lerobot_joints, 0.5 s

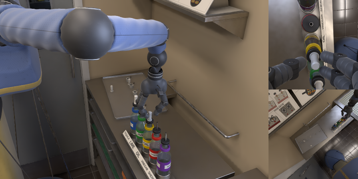R joints 119 67 -130 119 -73 7 -34, 595 -462 254, -4 6 -100, -99 13 5, 23, tips 0 -24 177, 15 22 178, -15 22 178. Torso joints 904. Base. Camera 197 -1327 919, 30 81 -50, 94 -35 0
{"j1.pos": 118.9, "j2.pos": 67.4, "j3.pos": -130.2, "j4.pos": 119.1, "j5.pos": -72.7, "j6.pos": 6.7, "j7.pos": -33.8, "grip.pos": 15, "thumb_x.pos": 0.0, "thumb_y.pos": -23.6, "thumb_z.pos": 176.9, "index_x.pos": 15.2, "index_y.pos": 21.9, "index_z.pos": 178.0, "middle_x.pos": -15.2, "middle_y.pos": 22.1, "middle_z.pos": 178.4, "t1.pos": 904.4, "forward.pos": 0.0, "left.pos": 0.0, "turn_left.pos": 0.0}

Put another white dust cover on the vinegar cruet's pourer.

{"j1.pos": 121.1, "j2.pos": 61.1, "j3.pos": -126.6, "j4.pos": 124.1, "j5.pos": -73.5, "j6.pos": 10.2, "j7.pos": -23.3, "grip.pos": 15, "thumb_x.pos": 0.0, "thumb_y.pos": -24.5, "thumb_z.pos": 176.9, "index_x.pos": 15.2, "index_y.pos": 22.7, "index_z.pos": 178.0, "middle_x.pos": -15.2, "middle_y.pos": 22.7, "middle_z.pos": 178.4, "t1.pos": 903.4, "forward.pos": 0.0, "left.pos": 0.0, "turn_left.pos": 0.0}
